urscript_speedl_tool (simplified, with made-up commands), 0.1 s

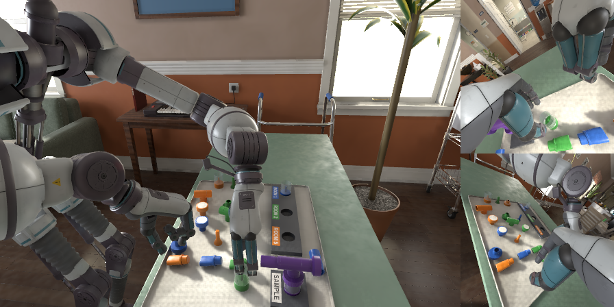R -145 444 469, 1 100 1, 89 -1 46, 12, tips 21 35 153, 23 81 155, 9 54 93. L 16 486 469, 1 100 0, -3 0 100, 49, tips 21 -24 153, 30 -93 155, 6 -93 155. Base. Camera 592, -1 43 90, 100 3 0

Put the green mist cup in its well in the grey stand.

right: speedl(in_tool([0.000, 0.000, 0.000, 0.00, 0.00, 0.00]), a=5)
right: rq_move(228)
right: set_thumb([0.000, 0.000, 0.000])
right: set_index([0.000, 0.000, 0.000])
right: set_middle([0.000, 0.000, 0.000])
left: speedl(in_tool([-0.001, 0.002, 0.019, 0.00, 0.00, 0.00]), a=5)
left: rq_move(150)
left: set_thumb([0.000, 0.000, 0.000])
left: set_index([0.000, 0.000, 0.000])
left: set_middle([0.000, 0.000, 0.000])
set_base([0.000, 0.000, 0.00])
